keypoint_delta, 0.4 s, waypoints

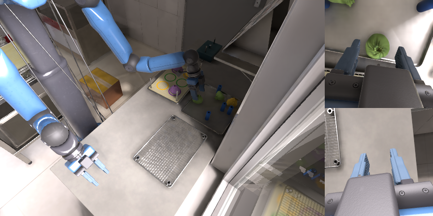R -233 702 226, 47 82 -32, -57 1 -82, 42. L 193 782 699, 28 94 -20, -57 0 -82, 68. Base. Camera 848, -1 79 61, 100 1 0

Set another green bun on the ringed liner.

R500500500 L500541500504500506496500497 B500500500
